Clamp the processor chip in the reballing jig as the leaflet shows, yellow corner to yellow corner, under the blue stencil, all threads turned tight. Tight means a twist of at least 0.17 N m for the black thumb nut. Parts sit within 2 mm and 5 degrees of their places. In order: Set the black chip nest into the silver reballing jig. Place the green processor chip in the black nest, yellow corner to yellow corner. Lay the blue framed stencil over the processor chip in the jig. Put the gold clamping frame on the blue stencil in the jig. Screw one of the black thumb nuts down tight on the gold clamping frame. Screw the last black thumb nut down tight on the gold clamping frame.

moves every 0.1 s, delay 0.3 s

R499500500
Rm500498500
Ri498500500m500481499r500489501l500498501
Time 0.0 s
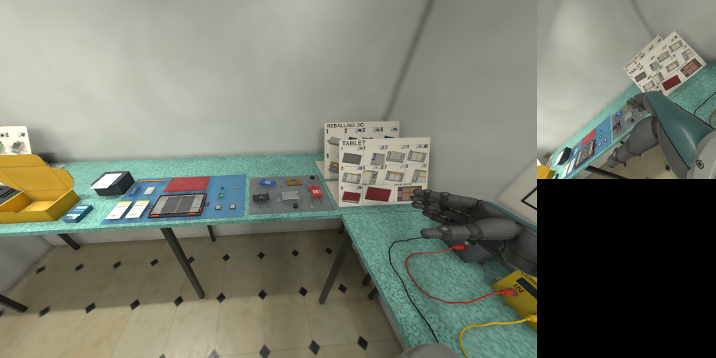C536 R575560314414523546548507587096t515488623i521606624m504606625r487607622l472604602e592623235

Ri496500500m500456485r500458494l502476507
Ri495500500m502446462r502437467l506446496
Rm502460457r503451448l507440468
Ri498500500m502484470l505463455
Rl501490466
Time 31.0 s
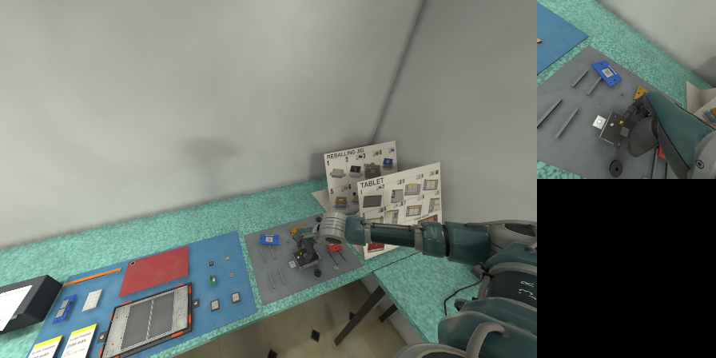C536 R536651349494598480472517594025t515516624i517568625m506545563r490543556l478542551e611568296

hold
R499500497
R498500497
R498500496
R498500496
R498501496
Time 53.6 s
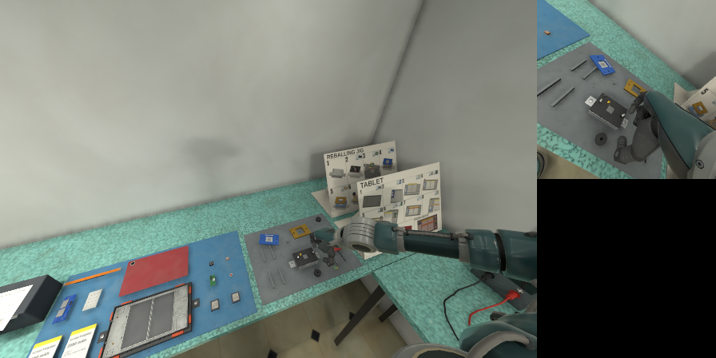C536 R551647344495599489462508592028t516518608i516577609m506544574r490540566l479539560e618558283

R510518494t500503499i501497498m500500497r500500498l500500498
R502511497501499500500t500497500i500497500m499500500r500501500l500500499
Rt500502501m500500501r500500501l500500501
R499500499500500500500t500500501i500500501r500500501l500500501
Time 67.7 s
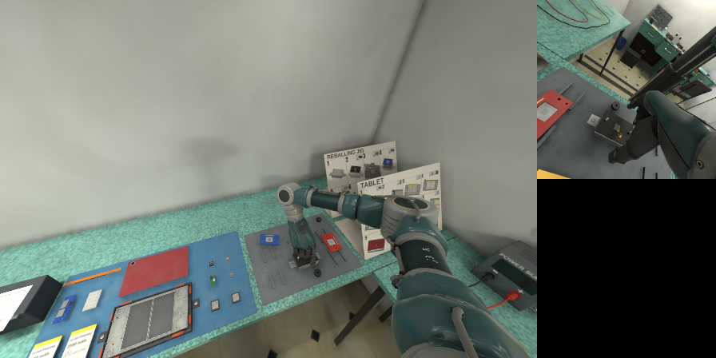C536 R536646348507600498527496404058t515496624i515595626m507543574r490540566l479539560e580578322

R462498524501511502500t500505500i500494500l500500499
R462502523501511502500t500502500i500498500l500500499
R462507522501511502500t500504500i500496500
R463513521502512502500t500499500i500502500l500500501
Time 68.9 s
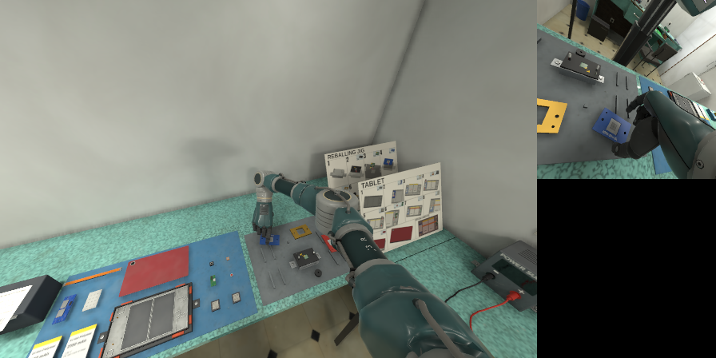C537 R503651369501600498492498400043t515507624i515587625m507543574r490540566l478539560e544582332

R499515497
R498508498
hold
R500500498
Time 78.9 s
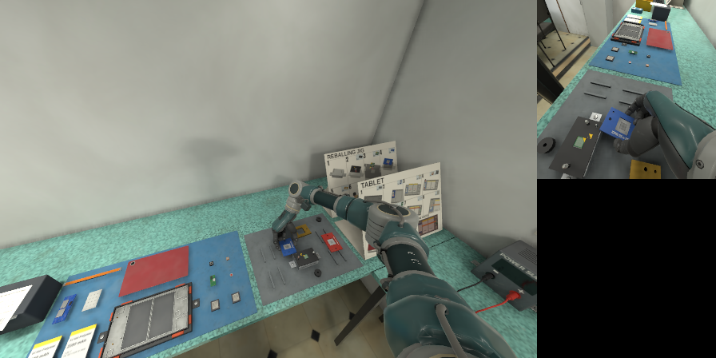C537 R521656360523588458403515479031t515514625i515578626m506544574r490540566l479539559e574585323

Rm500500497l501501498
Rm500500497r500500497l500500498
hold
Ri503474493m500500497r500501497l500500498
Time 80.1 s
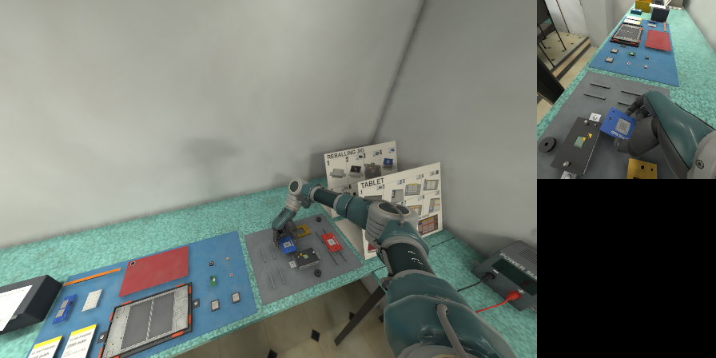C537 R521653361523588458403515479029t515516624i515576625m506544564r490541557l478541552e574584324

R509490494502509501500
R514492491503518502500
R516494490504525503500
R517495489505528503500
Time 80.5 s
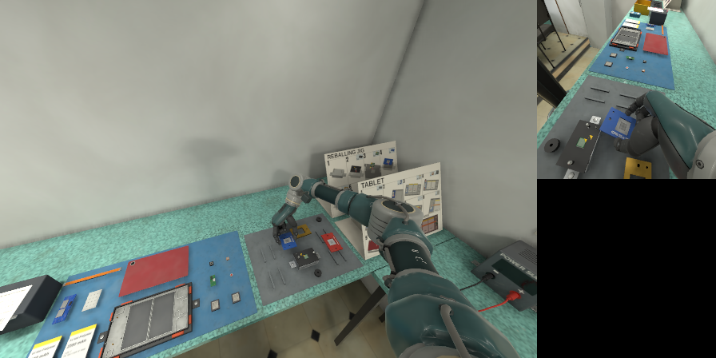C537 R522648361522588459403515481030t515516624i515576625m506545563r490542556l478541551e577582323

R517496489505529502500
R516498489506529502500e538480468
R516498489506529501500
R516498488506529500500
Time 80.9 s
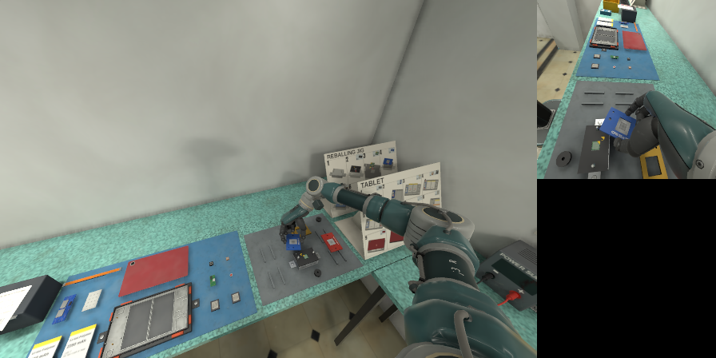C537 R527645358506591459402512514030t515516624i515576625m506545563r490542556l478541551e594579313

R515500488506529499500
R514500489506530499500
R514500490505529498500
R511500491505526498500
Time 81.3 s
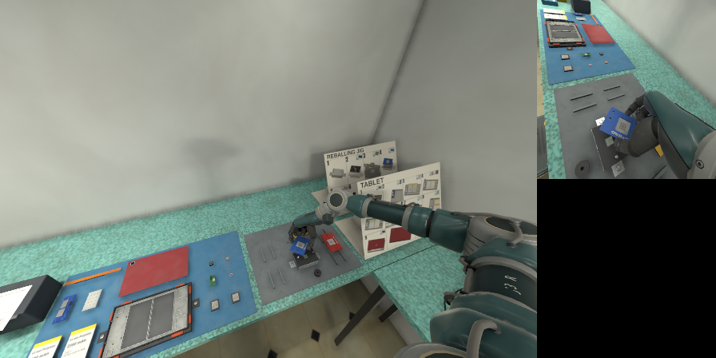C536 R534645354489594469416508554030t515516624i515576625m506545563r490542556l478541551e609570299

R509501492505524498500
R506501493504521498500
R504501495503516498500
R502501497502511499500
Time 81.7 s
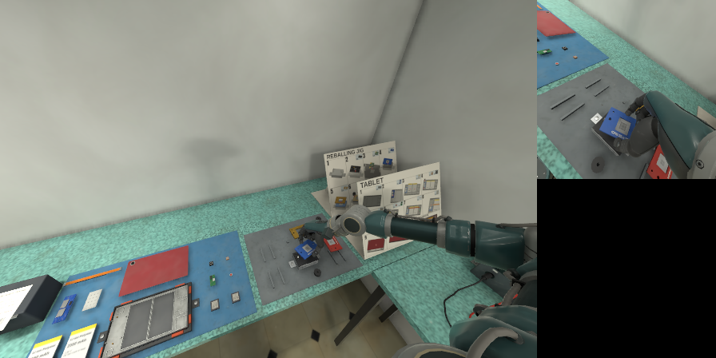C536 R540645351481597483445504583030t515516624i515576625m506545563r490542556l478541551e616562288

hold
hold
R500499499500500499500
hold
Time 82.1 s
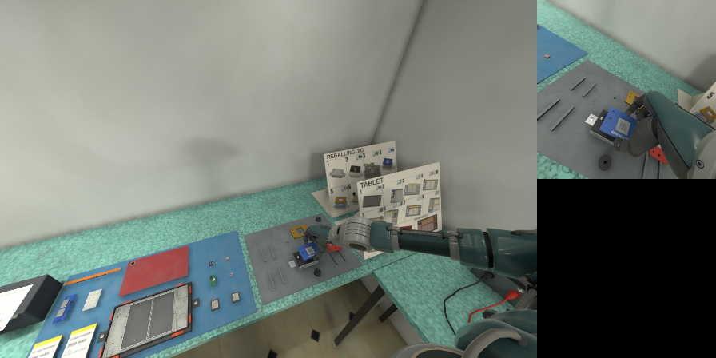C536 R542646350480598492467501594030t515516624i515576625m506545563r490542556l478541551e617560286

hold
hold
R498500498
R496501498
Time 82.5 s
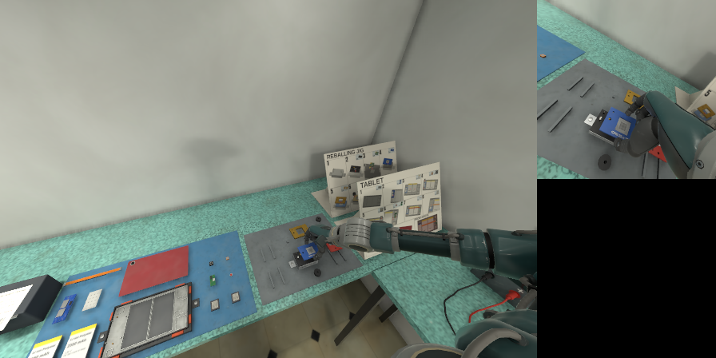C536 R542646350481598492468501595030t515516624i515576625m506545563r490542556l478541551e617560285

R494501497
R494501497
R494501497
R494502497
R494502497
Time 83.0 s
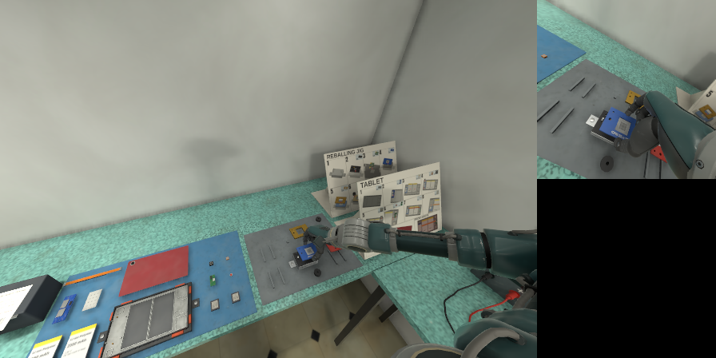C536 R541646349481598492468501595030t515516624i515576625m506545563r490542556l478541551e617561286

R495501498
R497502498
R499503498
R499503499
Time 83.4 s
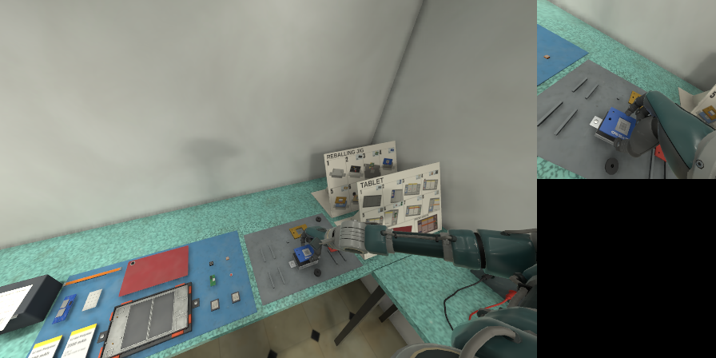C536 R539647349481598492468501595030t515516624i515576625m506545563r490542556l478541551e616562287

R499502499
R499499499
R499499499
hold
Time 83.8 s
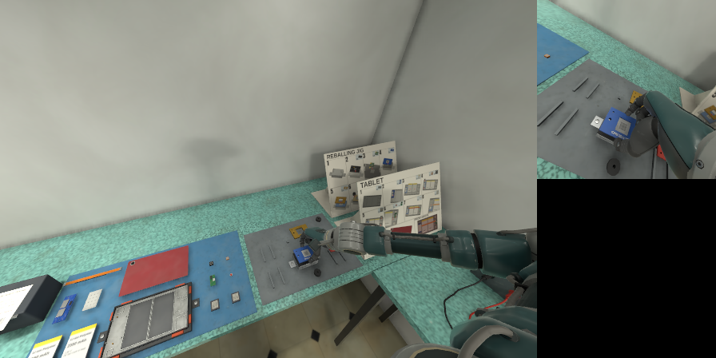C536 R538648349481598492468501595030t515515624i515576625m506545563r490542556l478541551e616563288

hold
hold
hold
hold
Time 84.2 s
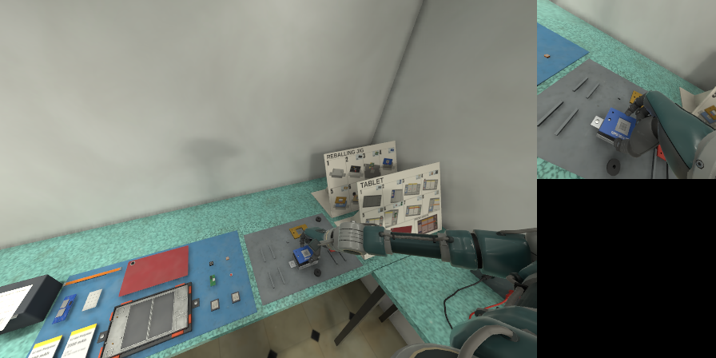C536 R538648349481598492468501595030t515515624i515576625m506545563r490542556l478541551e616563288

hold
R499500498
hold
R499500500
R500500500
R500500499500500501500
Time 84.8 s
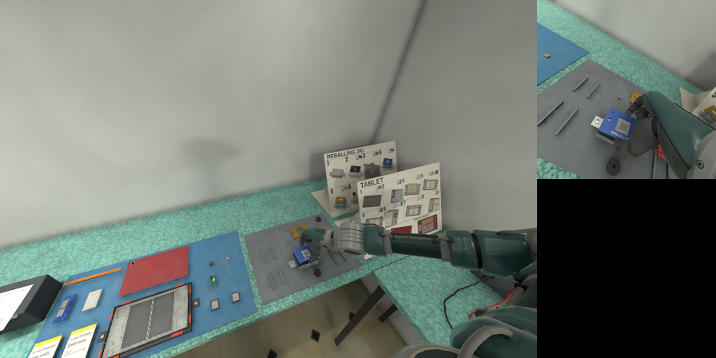C536 R538648349481598492468501595030t515515625i515576625m506545563r490542556l478541551e616563288

hold
hold
R500498498498500503500
R500496499497500506500
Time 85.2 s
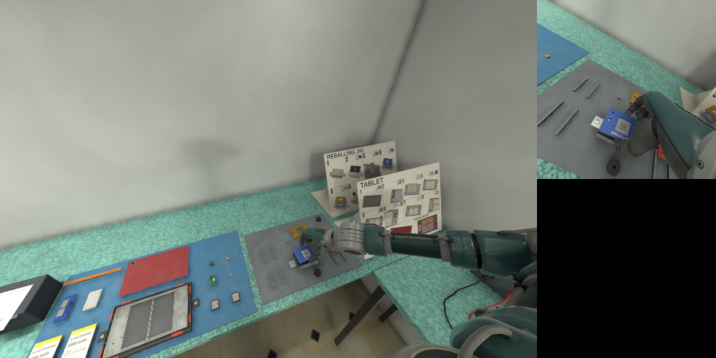C536 R538649349480598492468501595030t515515625i515576625m506545563r490542556l478541551e616563288

R500495500498500505500
R501495500
R504496500500501501500
R508497502
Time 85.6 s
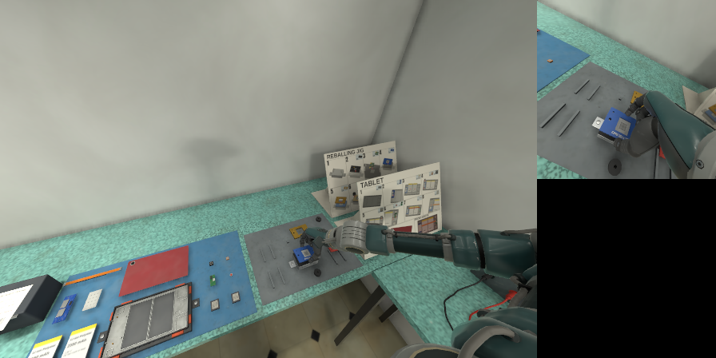C536 R538648349475596489467502595030t515515625i515576625m506545563r490542556l478541551e616562287

R510498502
R510498502500501500500
R506498501
hold
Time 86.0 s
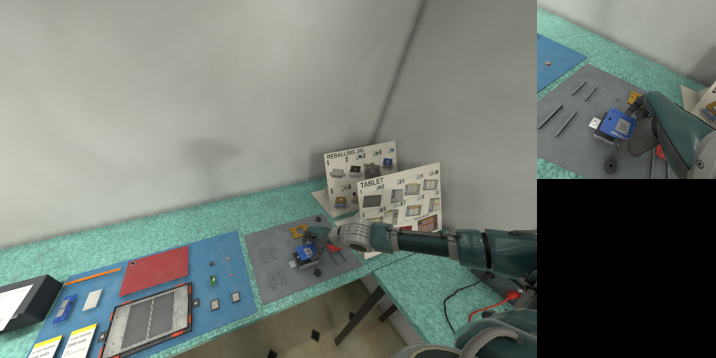C536 R541646350473596489468502595030t515515625i515576625m506545563r490542556l478541551e617561286

hold
R499500498
hold
hold
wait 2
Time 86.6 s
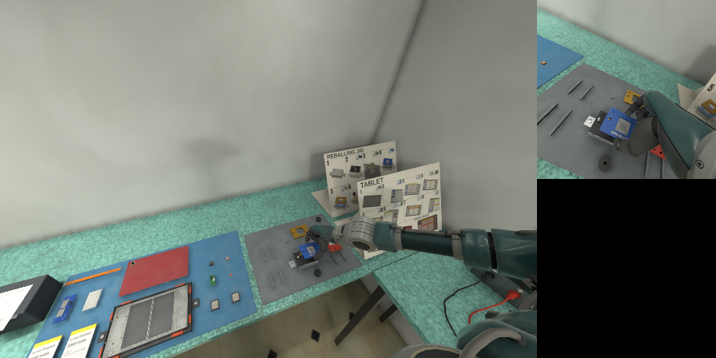C536 R543646351473596490469502595030t515515625i515576625m506545563r490542556l478541551e617559285

hold
R497500498500499499500
R494500497501499498500
R493500497
R493501497501500498500
R494501496501500497500
R493500496501499497500
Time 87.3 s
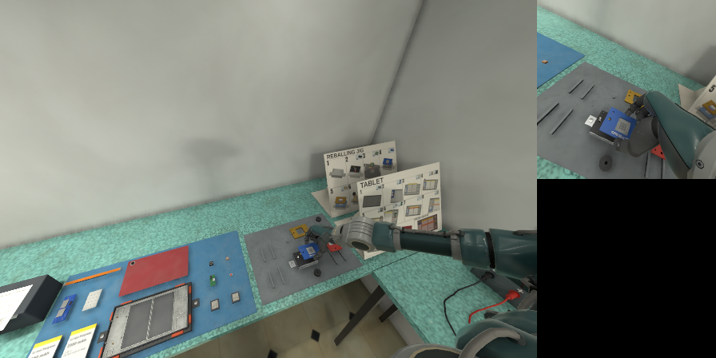C536 R542646350474596490468502595030t515515625i515576625m506545563r490542556l478541551e617560285

R493500497501499498500
R493501497501500498500
R495501497501500498500
R497502498
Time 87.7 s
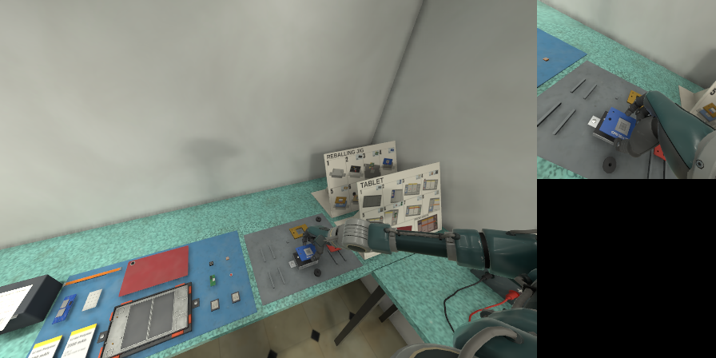C536 R540647349478597491468502595030t515515625i515576625m506545563r490542556l478541551e617561287

R499503499
R500503499
R500503498
R500503498
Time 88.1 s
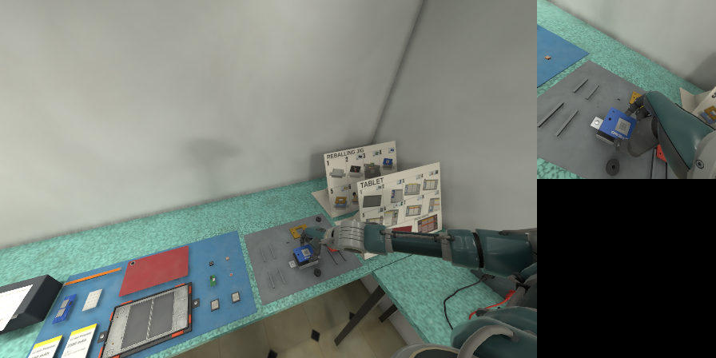C536 R538647349480598492467501595030t515515625i515576625m506545563r490542556l478541551e616562288

R499499499
hold
hold
hold
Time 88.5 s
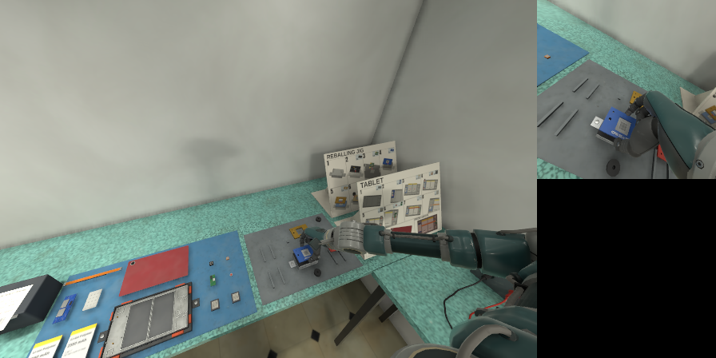C536 R538648349480598492467501595030t515515625i515576625m506545563r490542556l478541551e616563288

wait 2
R500500498
R500500499
hold
R500500500
hold
R500501499
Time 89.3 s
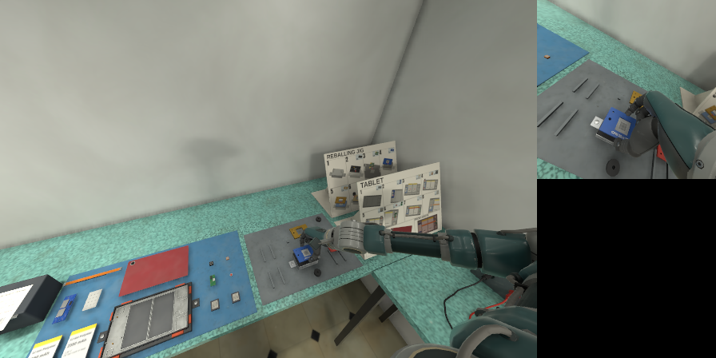C536 R538648349480598492467502595030t515515625i515576625m506545563r490542556l478541551e616563288

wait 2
R499499498
R499498498500500501500
R500496498
R501495499
R503495500
